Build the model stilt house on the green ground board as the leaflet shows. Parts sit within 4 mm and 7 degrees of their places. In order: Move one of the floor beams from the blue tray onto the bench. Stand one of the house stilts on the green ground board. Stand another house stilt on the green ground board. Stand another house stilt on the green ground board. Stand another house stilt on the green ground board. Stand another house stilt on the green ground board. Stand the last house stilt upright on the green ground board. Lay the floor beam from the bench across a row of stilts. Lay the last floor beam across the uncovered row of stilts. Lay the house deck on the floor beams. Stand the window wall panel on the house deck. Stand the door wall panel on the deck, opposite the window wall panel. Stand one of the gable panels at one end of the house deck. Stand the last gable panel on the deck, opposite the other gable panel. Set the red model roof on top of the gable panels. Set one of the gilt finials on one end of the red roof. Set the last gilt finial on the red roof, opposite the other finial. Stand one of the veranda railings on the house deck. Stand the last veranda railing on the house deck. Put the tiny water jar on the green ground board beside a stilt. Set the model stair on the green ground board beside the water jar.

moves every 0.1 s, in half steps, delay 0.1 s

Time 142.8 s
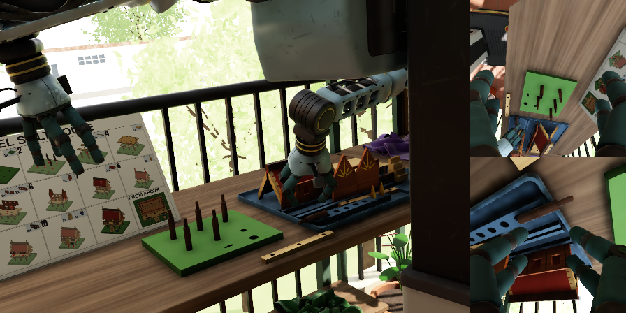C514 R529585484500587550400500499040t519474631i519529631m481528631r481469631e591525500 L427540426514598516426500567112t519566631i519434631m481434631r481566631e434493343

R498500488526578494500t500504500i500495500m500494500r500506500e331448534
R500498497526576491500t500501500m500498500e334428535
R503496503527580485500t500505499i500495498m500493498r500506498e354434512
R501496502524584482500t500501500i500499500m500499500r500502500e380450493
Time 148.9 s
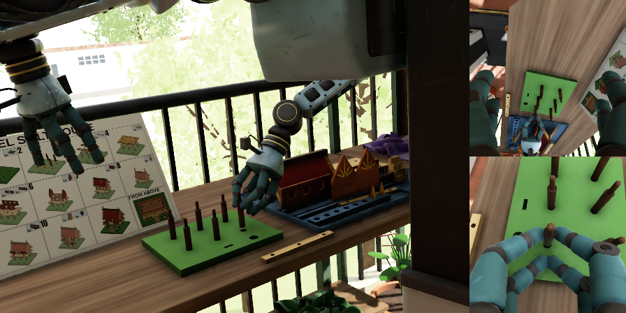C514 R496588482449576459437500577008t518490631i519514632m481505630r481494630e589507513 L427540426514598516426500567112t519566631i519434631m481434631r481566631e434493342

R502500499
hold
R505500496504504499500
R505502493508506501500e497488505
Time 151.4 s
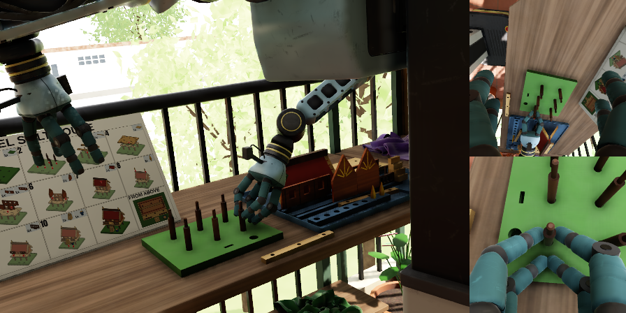C514 R497593481448577463439497579008t518490631i519514632m481505630r481493630e588508513 L427540426514598516426500567112t519566631i519434631m481434631r481566631e434493342

Rt499500500i500501500m500501500r500501500
Rt500498500i500502500m500502500r500498500
Rt500496500i500504500m500504500r500496500
R502500499t501492500i500507499m500510500r500491500
Ri500506499r500491500
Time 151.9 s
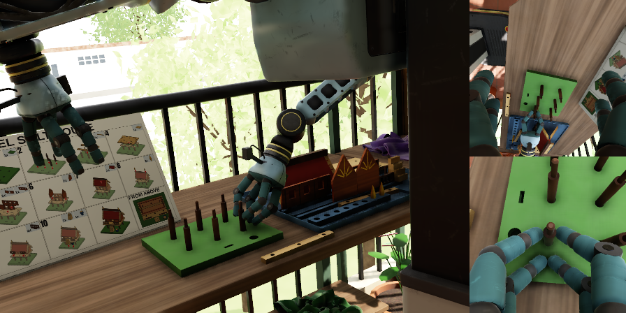C514 R497593481448577463439497579014t518487631i519517632m481508630r481491630e588508512 L427541426514598516426500567112t519566631i519434631m481434631r481566631e434493342

Rt500496500i500501500m500508501
Ri500498500r500496501
R502492499
R502480499m500502500
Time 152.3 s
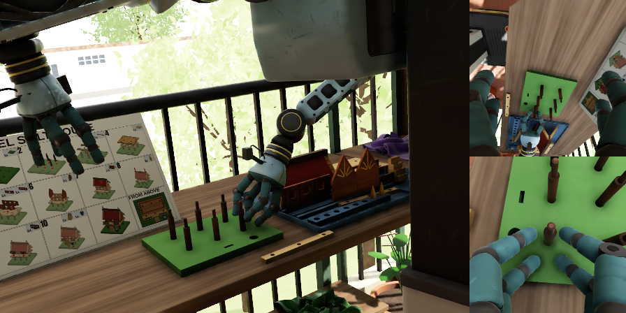C514 R497593481448577463439497579022t518481631i519520631m481517631r481483631e588508512 L427540426514598516426500567112t519566631i519434631m481434631r481566631e434493342

R502460499r500499500
R503434500
R506424495502500496500
R513426487504502492500
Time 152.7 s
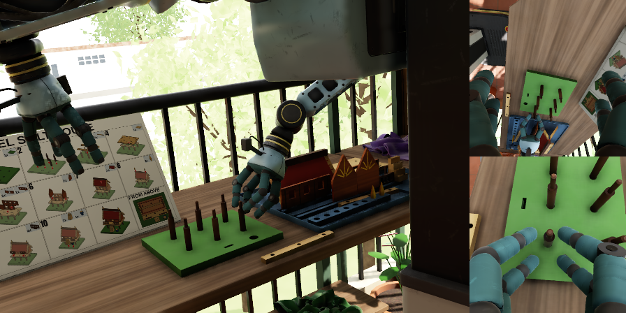C514 R497587482448577463439497579021t518481631i519519631m481519631r481482631e589505513 L427541426514598516426500567112t519566631i519434631m481434631r481566631e434493342

R525450471510502481500
R542480454518504469500e486480509
R563514435527506454500
R580544415535508439500
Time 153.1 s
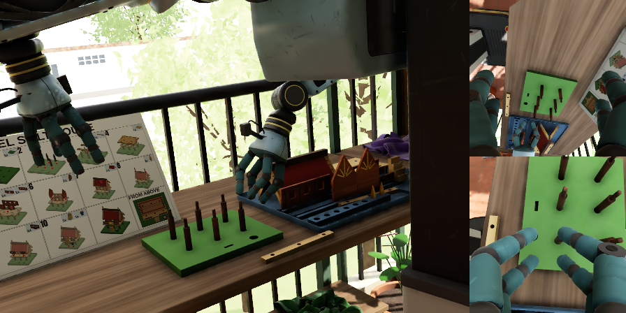C514 R501580477457585468439499579021t518481631i519519631m481519631r481481631e591500515 L427540426514598516426500567112t519566631i519434631m481434631r481566631e434493342

R586562410539508434500
R582570414537508435500
R568562428532508445500e400554471
R552546446524506460500
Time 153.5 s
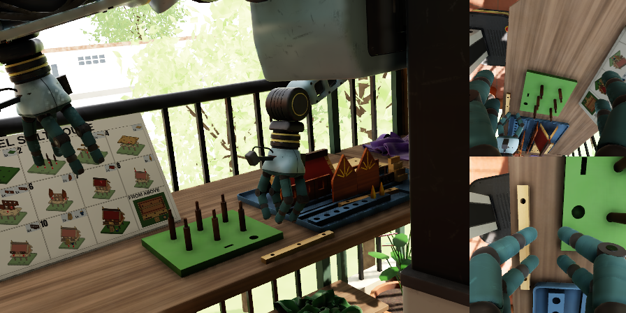C514 R514590464488598487443504582021t518481631i519519631m481519631r481481631e580506514 L427540426514598516426500567112t519566631i519434631m481434631r481566631e434493342

R533528465515502474500
R520514481508500485500
hold
hold
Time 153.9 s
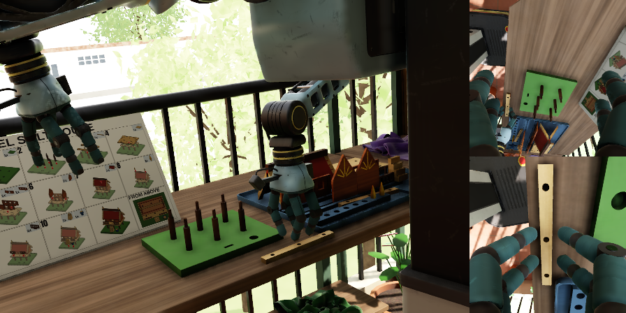C514 R520594458502600495445505583021t518481631i519519631m481519631r481481631e570511510 L427540426514598516426500567112t519566631i519434631m481434631r481566631e434493342

hold
hold
R504504499505500503500
R506512498508502506500
R506524498
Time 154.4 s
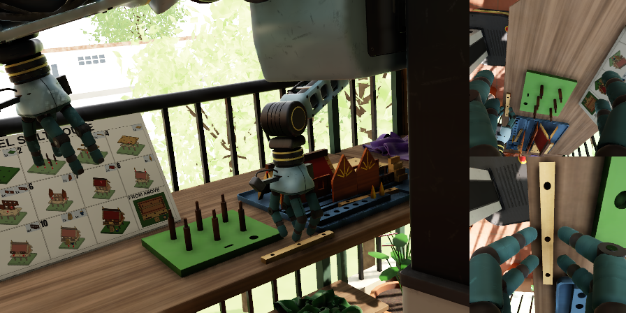C514 R520595458503600496445505584021t518481631i519519631m481519631r481481631e570512510 L427541426514598516426500567112t519566631i519434631m481434631r481566631e434493342

R506534498
R504534499503500503500
R503528500
R503518500
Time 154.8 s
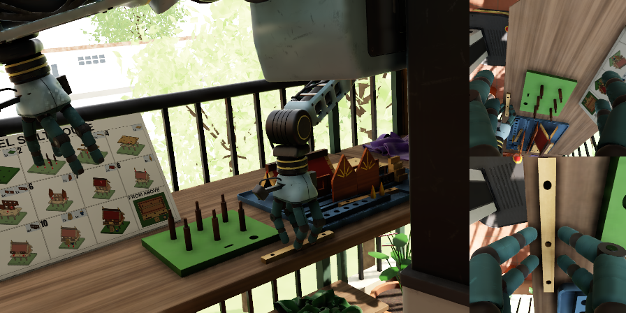C514 R520599458500600499446501584021t518481631i519519631m481519631r481481631e570514508 L427540426514598516426500567112t519566631i519434631m481434631r481566631e434493342

hold
hold
Rt500506500i500494500m500495500r500505500
hold
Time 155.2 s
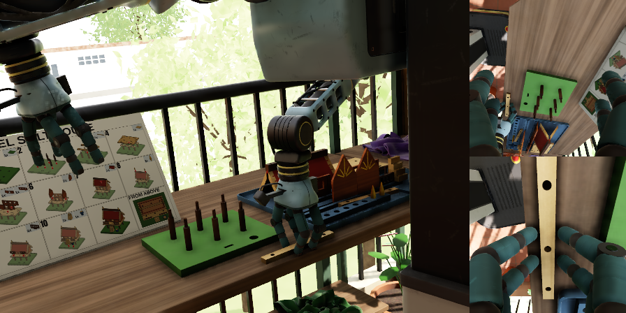C514 R520601458500600500446500584021t518481631i519519631m481519631r481481631e570515508 L427540426514598516426500567112t519566631i519434631m481434631r481566631e434493342

Rt500506500r500505500
Rt500501500i500498500m500499500r500501500
Rt500507497i500489495m500491496r500509496
Rt500513494i500480491m500482492r500518492
Rt500516492i500475487m500477488r500523488
